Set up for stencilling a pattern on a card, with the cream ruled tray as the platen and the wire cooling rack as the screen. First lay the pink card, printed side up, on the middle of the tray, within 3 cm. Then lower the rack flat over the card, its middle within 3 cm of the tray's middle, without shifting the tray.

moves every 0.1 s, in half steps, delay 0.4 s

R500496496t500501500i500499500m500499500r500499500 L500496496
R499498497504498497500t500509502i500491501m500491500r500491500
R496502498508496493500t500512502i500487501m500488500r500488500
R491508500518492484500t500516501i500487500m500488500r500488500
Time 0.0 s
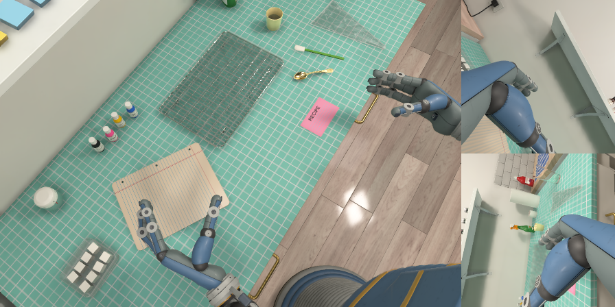C569 R613727383401485504498541591153t526483696i537667699m507668700r478668694e672627364 L464717297494489599600504507153t526517696i537333699m507332700r478331694e457663169

R485514499528486474500t500511500i500488500m500488500r500488500
R478522499539480462500t500509499i500495500m500489500r500489500
R470528500548476453500t500504500i500495500m500495500r500495500
R463532501554474447500t500501500i500498500m500499500r500497500
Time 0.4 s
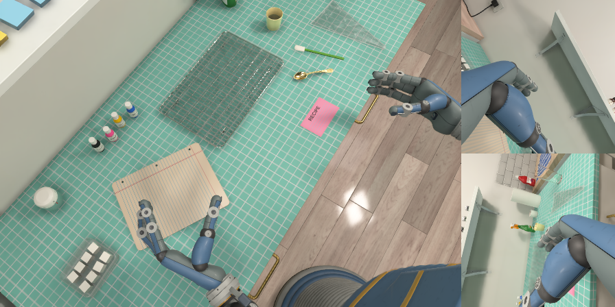C569 R613728383401489502497537593132t527496699i537653700m507656700r478656694e671627364 L464717297493489599600504507153t526517696i537333699m507332700r478331694e457663169

R460532499557472445500t500504500i500496500m500499500
R459532496558472443500t499500500i500499500m500499500
R458532493559472441500t500503500i500498500m500498500
R456530492558472443500t500499500i500501500
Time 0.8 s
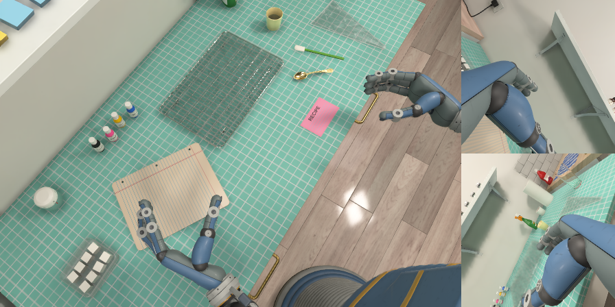C569 R608735383402516489491512599116t527504698i537645700m507647700r478647694e661624364 L464717297493489599600504507153t526517696i537333699m507332700r478331694e457663169

R455528491558470443500t500499500
R456528490558470443500
R454528489560470444500
R455534487558470443500
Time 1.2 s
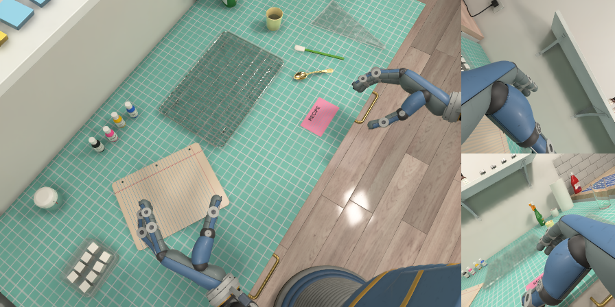C569 R600744383420558486469481593112t526506698i537644700m507645700r478646694e642618361 L463717297493489599600504507153t526517696i537333699m507332700r478331694e457663169

R455540487557470445500
R458544486553472449500e350518437
R462544486547476455500
R473538487537482465500
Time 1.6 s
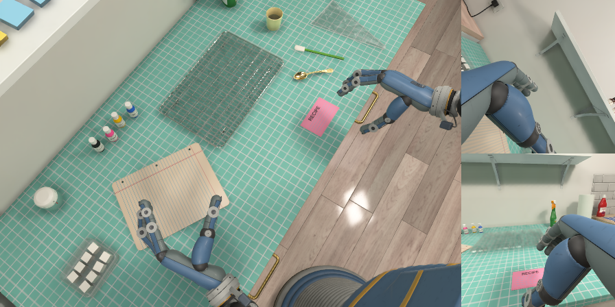C569 R594752382447585499444466575114t526505698i537645700m507645700r478646694e618613353 L463717297493489599600504507153t526517696i537333699m507332700r478331694e457663169

R481528489527488476500
R490516493514492487500
R497506496507496495500
hold
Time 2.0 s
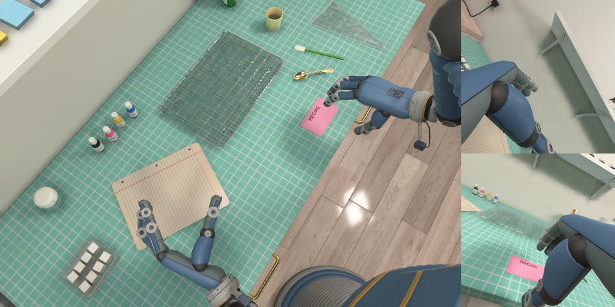C569 R589760382468593516426465558114t526505698i537645700m507645700r478646694e595616342 L463717297493489599600504507153t526517696i537333699m507332700r478331694e457663169

hold
hold
hold
hold
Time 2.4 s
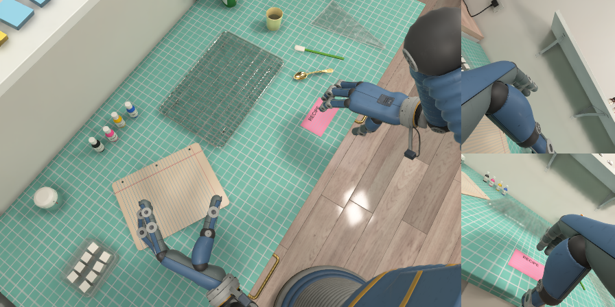C569 R588762382474594522422466553114t526505698i537645700m507645700r478646694e589619340 L464717297494489599600504507153t526517696i537333699m507332700r478331694e457663169

R500494496
R500492496
R501492494
hold
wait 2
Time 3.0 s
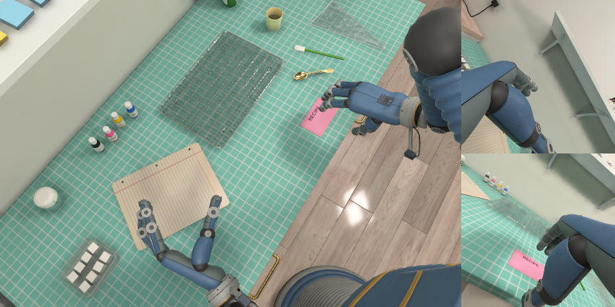C569 R588762381473594522423466553114t526505698i537645700m507645700r478646694e589618340 L463717297494489599600504507153t526517696i537333699m507332700r478331694e457663169

R501506498
R501520498
R503544499
R503562499
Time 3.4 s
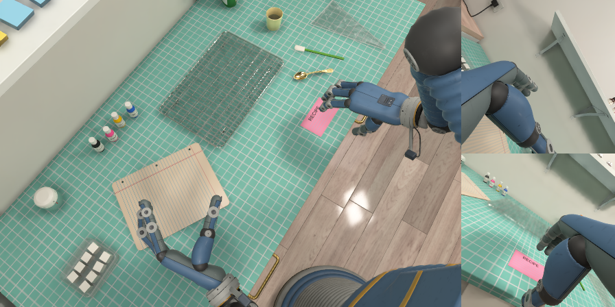C569 R588762381473594522423466553114t526505698i537645700m507645700r478646694e589618340 L464717297494489599600504507153t526517696i537333699m507332700r478331694e457663169

R505570498
R504566497
R504552497
R502536496
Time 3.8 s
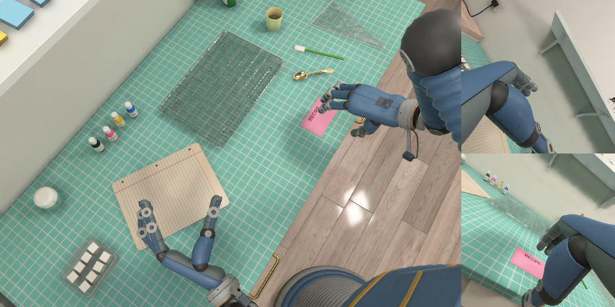C569 R588768381473594522422466553114t526505698i537645700m507645700r478646694e589624344 L464717297494489599600504507153t526517696i537333699m507332700r478331694e457663169

R502522496
R503512495
R507508492e489514499
R513506489
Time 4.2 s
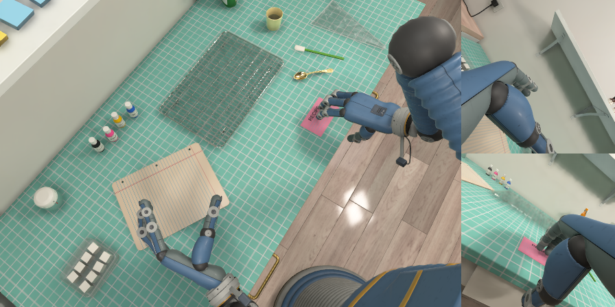C569 R588779382473594522423465553114t526505698i537645700m507645700r478646694e590635350 L464717297494489599600504507153t526517696i537333699m507332700r478331694e457663169

R527504480
R540502472m500496501 L501498498
R551502464m500494501
R555502462i500499500m500493500
